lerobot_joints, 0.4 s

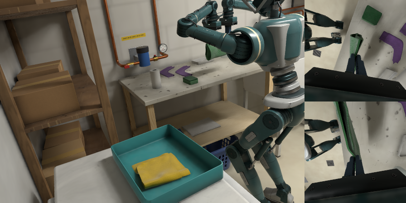R joints 113 31 -83 102 114 -103 -15, 397 -95 1123, 0 1 -100, 100 -1 0, 5. L joints 112 24 -82 99 112 -103 -12, 396 54 1119, 1 -1 -100, 100 0 1, 6. Torso joints 366. Base. Camera -686 1198 1390, 80 -47 -38, -55 -82 -14
{"right_j1.pos": 113.1, "right_j2.pos": 30.8, "right_j3.pos": -83.0, "right_j4.pos": 101.5, "right_j5.pos": 113.9, "right_j6.pos": -103.3, "right_j7.pos": -14.7, "right_grip.pos": 4, "left_j1.pos": 111.8, "left_j2.pos": 24.1, "left_j3.pos": -81.8, "left_j4.pos": 98.7, "left_j5.pos": 112.4, "left_j6.pos": -102.7, "left_j7.pos": -11.5, "left_grip.pos": 5, "t1.pos": 366.0, "forward.pos": 0.0, "left.pos": 0.0, "turn_left.pos": 0.0}

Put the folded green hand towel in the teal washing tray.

{"right_j1.pos": 113.2, "right_j2.pos": 30.8, "right_j3.pos": -82.9, "right_j4.pos": 101.7, "right_j5.pos": 113.9, "right_j6.pos": -103.4, "right_j7.pos": -14.7, "right_grip.pos": 0, "left_j1.pos": 111.9, "left_j2.pos": 24.1, "left_j3.pos": -81.8, "left_j4.pos": 98.9, "left_j5.pos": 112.5, "left_j6.pos": -102.7, "left_j7.pos": -11.2, "left_grip.pos": 4, "t1.pos": 366.0, "forward.pos": -30.3, "left.pos": 46.4, "turn_left.pos": 13.2}
